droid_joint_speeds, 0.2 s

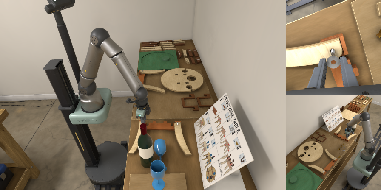R joints 10 22 -16 126 14 35 -22, 406 -157 74, 0 4 -100, 26 97 4, 24. Torso joints 540. Base. Camera 501 -976 929, -8 78 -62, 100 4 -8

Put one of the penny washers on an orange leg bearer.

[0.00, 0.00, 0.01, 0.02, 0.01, -0.02, 0.00, 0.82, 0.000, 0.000, 0.000, 0.00]
